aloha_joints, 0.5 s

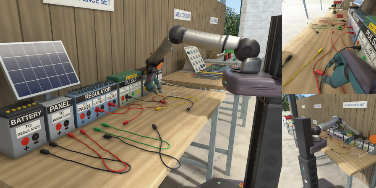R joints 13 79 -41 59 -111 -104 73, 500 -155 64, -52 27 -81, 47 88 -1, 14, tips 15 26 124, 15 67 125, 6 44 74, -10 40 66, -21 39 60. Torso joints 742. Base. Camera 358 1155 425, 18 -94 -27, -98 -19 0
[0.220, 1.371, -0.722, 1.027, -1.932, -1.812, 1.276, 0.15, 0.015, 0.026, 0.124, 0.015, 0.067, 0.125, 0.006, 0.044, 0.074, -0.010, 0.040, 0.066, -0.021, 0.039, 0.060, 0.742, 0.000, 0.000, 0.000]

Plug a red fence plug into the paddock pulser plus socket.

[0.176, 1.315, -0.738, 1.197, -1.958, -1.787, 1.169, 0.15, 0.015, 0.026, 0.124, 0.015, 0.067, 0.125, 0.006, 0.044, 0.074, -0.010, 0.040, 0.066, -0.021, 0.039, 0.059, 0.742, 0.001, 0.000, 0.001]
